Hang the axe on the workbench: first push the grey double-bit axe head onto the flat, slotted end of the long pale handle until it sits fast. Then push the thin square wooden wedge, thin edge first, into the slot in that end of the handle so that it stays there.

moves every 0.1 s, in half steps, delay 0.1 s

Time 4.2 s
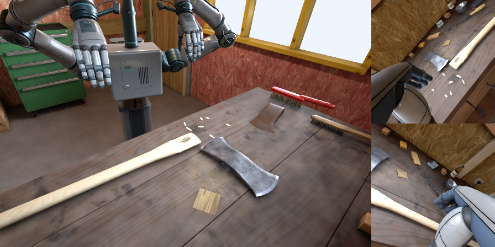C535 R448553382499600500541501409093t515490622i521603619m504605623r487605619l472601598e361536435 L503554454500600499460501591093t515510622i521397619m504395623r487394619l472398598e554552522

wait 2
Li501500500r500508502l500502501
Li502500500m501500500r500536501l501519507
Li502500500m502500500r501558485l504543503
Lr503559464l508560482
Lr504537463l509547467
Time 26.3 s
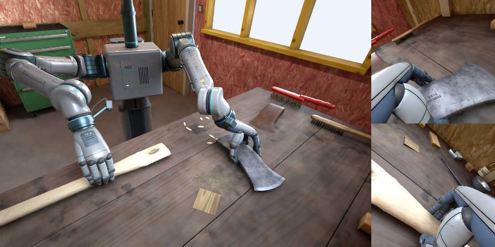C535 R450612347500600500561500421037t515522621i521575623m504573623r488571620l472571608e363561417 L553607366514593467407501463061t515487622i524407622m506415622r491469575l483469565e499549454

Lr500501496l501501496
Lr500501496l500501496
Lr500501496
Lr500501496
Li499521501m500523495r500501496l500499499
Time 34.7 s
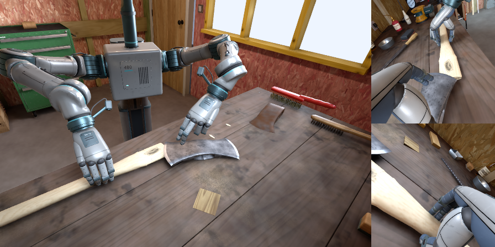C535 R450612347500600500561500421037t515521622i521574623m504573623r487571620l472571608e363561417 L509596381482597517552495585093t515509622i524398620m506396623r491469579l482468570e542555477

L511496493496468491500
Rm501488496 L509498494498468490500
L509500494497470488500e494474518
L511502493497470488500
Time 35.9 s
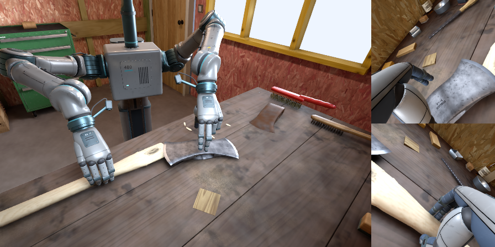C535 R450612347500600500561500421037t515521622i521574623m504573623r488571620l472571608e363561417 L517597376497600501483499599093t515509622i524398620m506396623r491469579l482468570e531535484

L503502497499490496500
L501502498
hold
hold
L498512500t500499500i500501500m500501500
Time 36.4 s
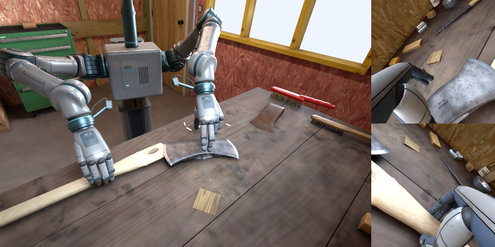C535 R450612347500600500561500421037t515521622i521574623m504573623r488571620l472571608e363561417 L518598376500600500476500597093t515509622i524398620m506396623r491469579l482468570e527533483

L498524499t500495501i500502501m500503501r500500498l501500500
L497532497500498500500t500499500i500499500m500501500r500500499l500500501
L497534497t500495501i500501500m500502500r500500498l500500499
L498528499500498500500t500502500i500499500m500499500r500500499l500500501
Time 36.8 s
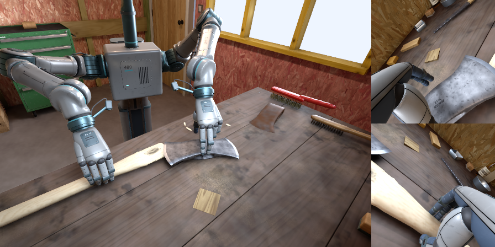C535 R450612347500600500561500421037t515521622i521574623m504573623r488571620l472571608e363561417 L518603375500600500476500597093t515506622i524398620m506398623r491468578l482468570e526533482

L500522500m500499500
L500514500t500503499
L500510500
L500506500
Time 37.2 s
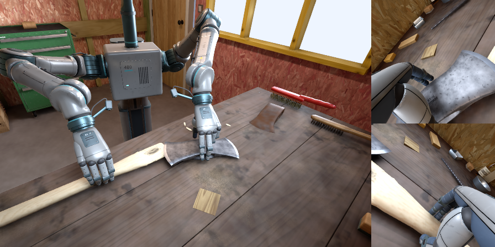C535 R450612347500600500561500421037t515521622i521574623m504573623r488571620l472571608e363561417 L518607375500600500475500597093t515508623i524398620m506397623r491468578l482468570e526533481

hold
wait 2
Lt500495500i500504501m500504499
L502500500
Lt500495500m500505500
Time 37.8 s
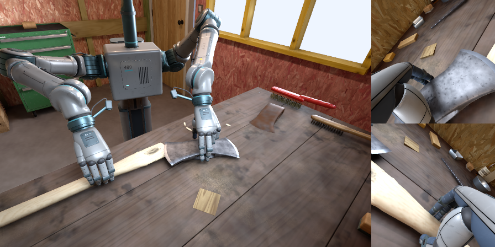C535 R450612347500600500561500421037t515521622i521574623m504573623r488571620l472571608e363561417 L518608375500600500475500597093t515507622i524399620m506398623r491468578l482468570e526533480

Lt500495500i499500500m500506500
Lt500495500i500504501m500506500
L500500498t500495500i500510502m500505500
Lt500495500i500499500m500506500
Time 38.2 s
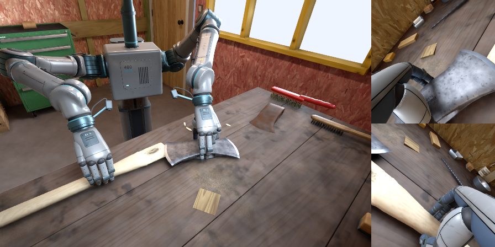C535 R450612347500600500561500421037t515521622i521574623m504573623r488571620l472571608e363561417 L518608375500600500475500597081t515500622i524402621m506405623r491468578l482468570e526533481

Lt500496500m500500501
Lt500497500m500499500
Lt500497500
Li500499500
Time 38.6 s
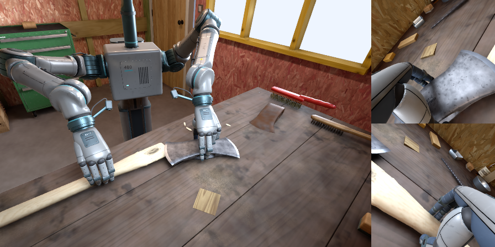C535 R450612347500600500561500421037t515521622i521574623m504573623r488571620l472571608e363561417 L518608375500600500475500597075t515494622i524401621m506407623r491468578l482468570e526533480

Lt500497500
Lt500502500i500501500m500501500
Lt500492500i500506501m500506500r500501498l501500499
Lt501477498i499513503m500514500r500501496l501500497
Lt502463492i499519503m500521498l502501496
L500496500t503463490i499519502m500522497r500501496l502501496
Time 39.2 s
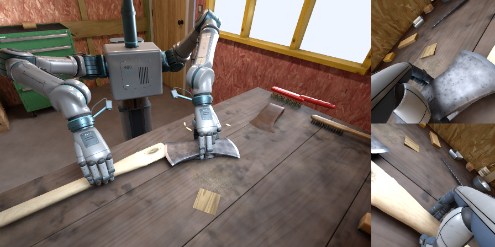C535 R450612347500600500561500421037t515521622i521574623m504573623r488571620l472571608e363561417 L518608375500600500475500597066t516489622i523405622m506409623r491469576l482468568e526533480

L500492500t503462489i499521502m499523496r500501496l502500496
L500486500500506500500r500501496l501500496
L500482500500514500500r500501496l501501496
L500480498500522500500m500523496r500501496l501501496
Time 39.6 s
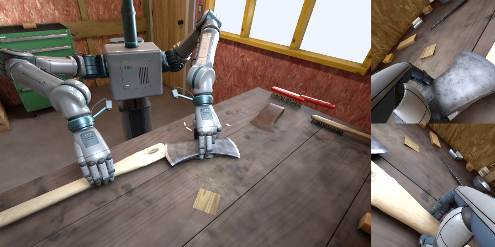C535 R450612347500600500561500421037t515521622i521574623m504573623r488571620l472571608e363561417 L518607375500600500478500598064t516488622i523406622m506410623r491470572l483469562e527534481

L501480498498530500500t501462489r500501496
L500480500498536500500r500501496l500500498
L500482502498536499500r500500496l500499498
L497484503498536499500t502461488i499519502r500500496e539540507
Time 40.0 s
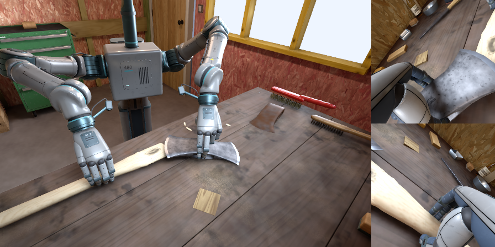C535 R450612347500600500561500421037t515521622i521574623m504573623r488571620l472571608e363561417 L518606375500600501502499600065t516489623i523406622m506410623r492471568l483470558e535540482

L493486506498536500500
L494486508498536500500r500500497
L492486510498536500500
L488486511498536500500
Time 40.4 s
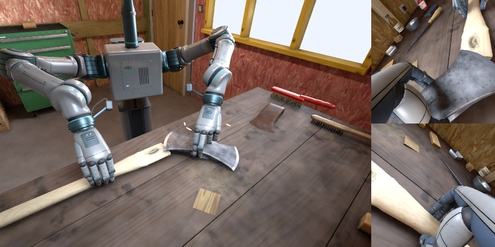C535 R450612347500600500561500421037t515521622i521574623m504573623r488571620l472571608e363561417 L518606376500600500528500596065t515489622i523407622m506411623r492471565l483469557e542548483

L485486514498536500500
L481476517498536500500
L480478519500536500500
L476484520500536500500i500517501m500521496r500500498
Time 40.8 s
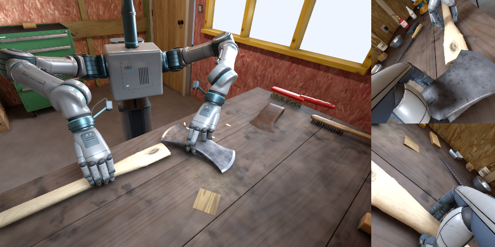C535 R450612347500600500561500421037t515521622i521574623m504573623r488571620l472571608e363561417 L515605379500600500553500585065t515490622i523408622m506411623r492471565l483469557e545554483

L475490523498534500500
L468490528498534500500
L465490533500532500500
Rt504538484m500488497r500493499 L468490528500526500500
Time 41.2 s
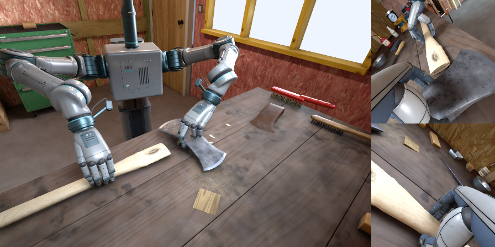C535 R450612347500600500561500421037t515521622i521574623m504573623r488571620l472571608e363561417 L509605384500600500573500568065t515489622i524408622m507411623r492471565l483469557e547557482

L478488520498518500500e506512501
L488490511e506510501
L497490505500502500500
hold
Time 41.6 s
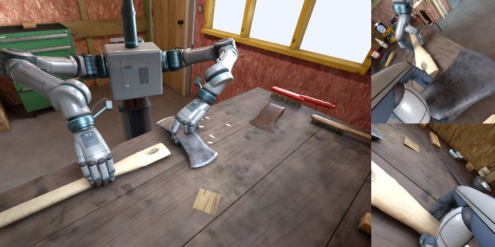C535 R450612347500600500561500421037t515521622i521574623m504573623r487570620l472571608e363561417 L505606387500600500581500559065t515489622i524408622m507410623r492471565l483469557e548559482

hold
L493492506495500495500
L492496510488498493500
L492498510488498493500
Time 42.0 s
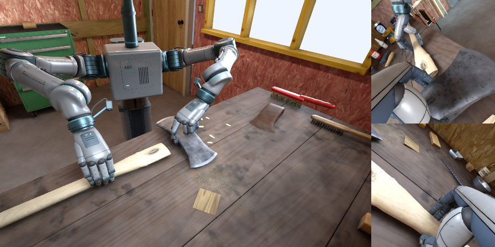C535 R450612347500600500562500421037t515521622i521574623m504573623r487570620l472571608e363561417 L504606388503600496580500559065t515489622i524407622m507410623r492471565l483469557e549559484

L496498507492500494500
L497498503
L497496503
L497492503498500500500
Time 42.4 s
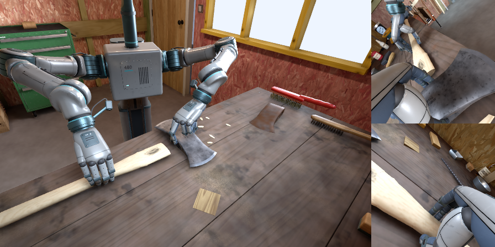C535 R450612347500600500562500421037t515521622i521574623m504573623r487570620l472571608e363561417 L504608388506600493580499559065t515489622i524408622m507410623r492471565l483469557e549559485

L499490502
hold
hold
L498496500t503470493i499512501m498517497
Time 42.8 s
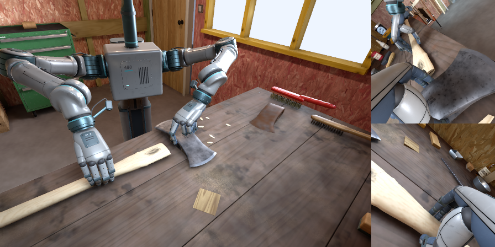C535 R450612347500600500561500421037t515521622i521574623m504573623r487570620l472571608e363561417 L504608388505600493580500559065t515489622i524408622m507410623r492471565l483469557e550559486

Lt501489499i500504501m499506500r500500499
L499492502t500501500i500499500m500499500r500500501l501500500
R498502500 Lt499503500i500498500m501497500r499500500l500500499
Lt499504500i500496499m501496500r500500499l499500500
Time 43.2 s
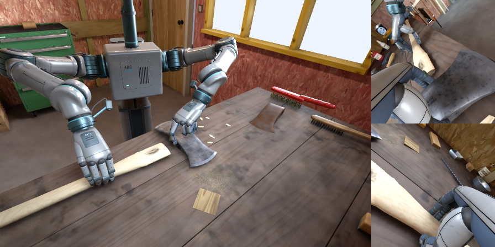C535 R450611347500600500561500421037t515521622i521574623m504573623r487570620l472571608e363561417 L504608388505600492580500559070t516492623i524405622m507408623r492471565l483469556e550559486

Lt499514499i500490497m500486499r500500503l500501505
L500504500t499516499i500494498l500500507
L500504500t500510499i500498499m499495499r500498509l500499510
L502494500502498500500t500502500m499502500
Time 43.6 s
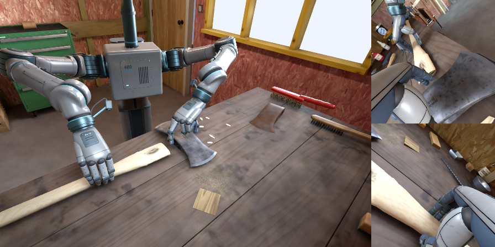C535 R450611347500600500562500421037t515521622i521574623m504573623r487570620l472571608e363561417 L504607389505600492580500559093t515507622i524398620m507395623r492471569l483470561e550559486

L502484500500496500500t500498500r500499505l500499504
L502472500500486500500i500501500r499499503l500499502
L505466503500476502500i500501501m500501500r499499503l500499502
L508470506500468502500l500499502
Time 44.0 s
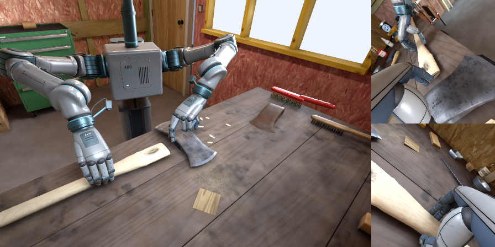C535 R450611347500600500562500421037t515521622i521574623m504573623r487570620l472571608e363561417 L504603389505600493576500566092t515506622i524399620m506398623r491469576l482468567e549556487

L512482507500464502500l500500503
L515494509500464502500l500500502
L517498510500462502500
L517500510502462501500l500500501
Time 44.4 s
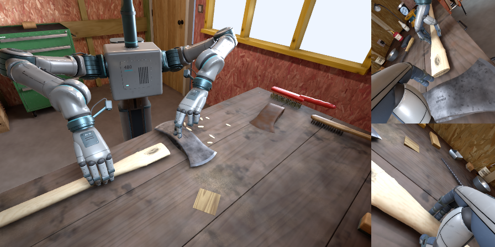C535 R450611347500600500562500421037t515521622i521574623m504573623r487570620l472571608e363561417 L507600391505600495555502583091t515506622i524400620m506399623r491469578l482468570e549551492

L517500510502462501500
L517502510500464502500
L517502510500464502500
L517502510500462502500e486474518
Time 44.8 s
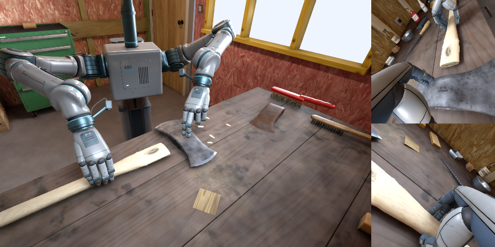C535 R450611347500600500562500421037t515521622i521574623m504573623r487570620l472571608e363561417 L511600393505600496530502595091t515506622i524400620m506399623r491469578l482468570e547544498

L517500510500462502500
L517500510502462501500
L516502508502462501500
L512506507500464502500
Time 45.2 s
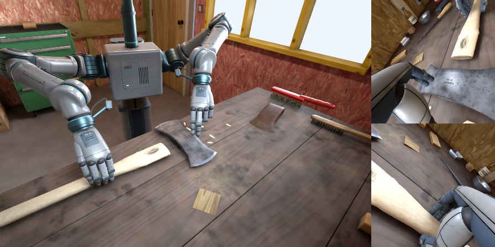C535 R450611347500600500561500421037t515521622i521574623m504573623r487570620l472571608e363561417 L515600396504600498501502600091t515506622i524400620m506399623r491469578l482468570e543538502

L512508507500464502500
L510514506502462501500
L507518504502462501500e460470489
L505520503500464502500e461474485
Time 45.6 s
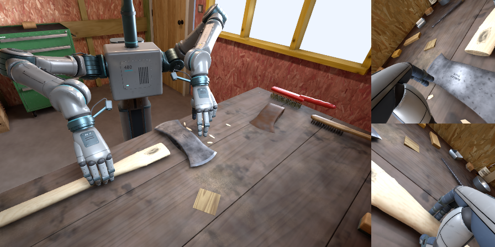C535 R450611347500600500561500421037t515521622i521574623m504573623r487570620l472571608e363561417 L518602397502600499473501596091t515506622i524400620m506399623r491469578l482468570e535530502

L505520503500462502500e456474482
L502520501502462501500e451476477
L500520500502464500500e452480473
L498516499500472500500e461484477
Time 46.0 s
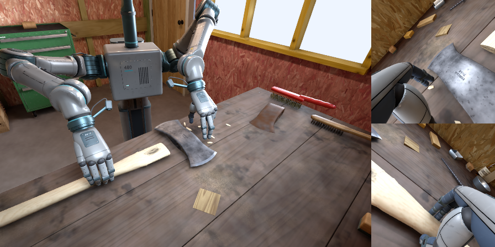C535 R450611347500600500561500421037t515521622i521574623m504573623r487570620l472571608e363561417 L519606398501600500444501583091t515506622i524400620m506399623r491469578l482468570e524524496

L498512499500480500500
L500506498500488502500
hold
L500500500500500500500
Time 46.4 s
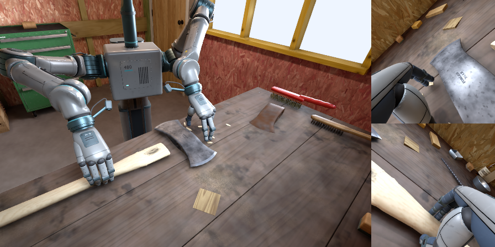C535 R450611347500600500561500421037t515521622i521574623m504573623r487570620l472571608e363561417 L518608398500600500436500577091t515506622i524400620m506399623r491469578l482468570e520523494

hold
R500502502
R508502506 L498500499
R517500512 L497500497
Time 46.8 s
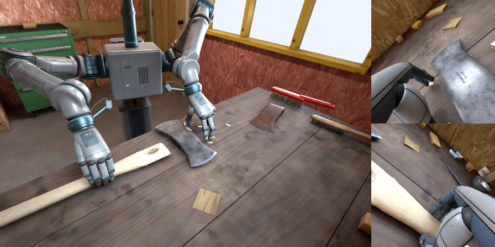C535 R450611348500600500561500421037t515521622i521574623m504573623r487570620l472571608e363560417 L518608398500600500436500577091t515506622i524400620m506399623r491469578l482468570e519523494

R528500520 L495500495500498500500
R532498523502500501500 L494500493
R530498522 L494500493502498500500
R525498517 L494500493
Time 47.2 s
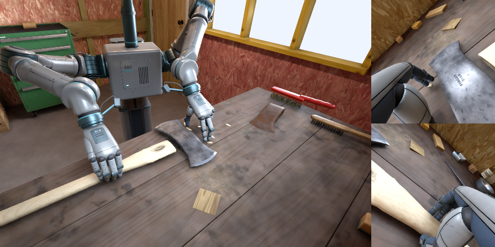C535 R455611352499600501561501421037t515521622i521574623m504573623r487570620l472571608e365559416 L517608396500600500436500577091t515506622i524400620m506399623r491469578l482468570e518522493

R515496511r501495499 L493500496500498500500
R510494508 L495500497
hold
R505492503
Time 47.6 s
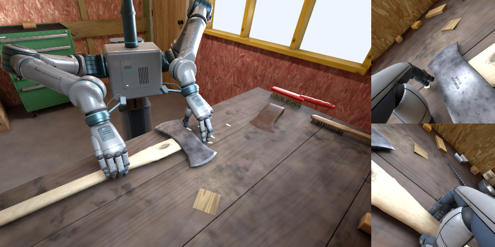C535 R458611354499600501561502421037t515521622i521574623m504573623r487570620l472571608e367557416 L516608395500600500435500576091t515506622i524400620m506399623r491469578l482468570e517522491

R505492505 L500500502
R507492504
R505492503
R502492501
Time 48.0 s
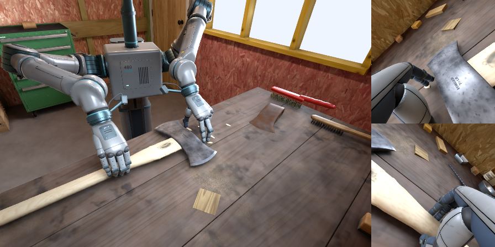C535 R459611354499600501561502421037t515521622i521574623m504573623r487570620l472571608e368557416 L516608395500600500435500576091t515506622i524400620m506399623r491469578l482468570e517522491

R501492504
R503490503
R503490503r501494498
R505490505
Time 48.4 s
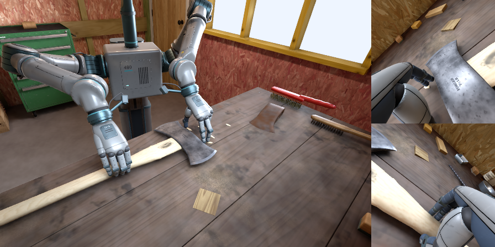C535 R460610354499600501561501421033t515524621i521572623m504572623r488569620l472571608e368557416 L516608395500600500435500576091t515506622i524400620m506399623r491469578l482468570e517522491

R505508505i500482495m501489497r500495499l500494500e503510495
R507516502t502508498i500489498m500492499r500497500l500492500e503508495
R507518504t502508497i500488497m500494499l501493500e504500499
R506518509t502512495i499486496m500494499r500498500l501494500e505504497
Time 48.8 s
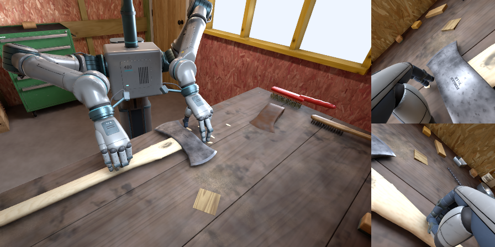C535 R461608355500600500561500421000t517550613i521557621m504556619r488562618l472564608e368557416 L516608395500600500435500576091t515506622i524400620m506399623r491469578l482468570e517522491

Rt503515492i499483494m500494499r500497499l500494500e503504497
Rt503516491
Rt504517490i500481493m500494499r500498500l500496500
Rt503513493i501483494m500497500r500500501
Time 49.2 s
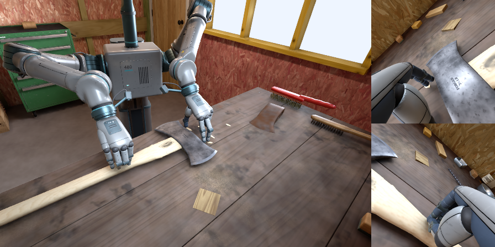C535 R462608356500600500561500421000t516551614i519557621m504551618r488560618l472558608e369556416 L516608396500600500435500576091t515506622i524400620m506399623r491469578l482468570e517522491

R500502498500500500500t502506497i501488496m500500501l500498500
Rt500499501i501492498m500501503l500497500
Rt499492504i501498500m500503503r499501500
Rt499488505i501500500
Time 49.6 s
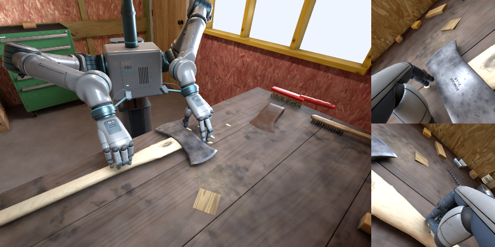C535 R462608356500600499561499421000t516548616i522557622m504551620r488560619l472554607e369556416 L516608396500600500435500576091t515506622i524400620m506399623r491469578l482468570e517522491

Rt499491504r500501501
R498504500t499494502i500501500m500503502r500502501l500501500
R498500500t499487503i500509502m500512503r500509501l498511501
R498498500t499473504i500522502m500525502r500517501l498524500
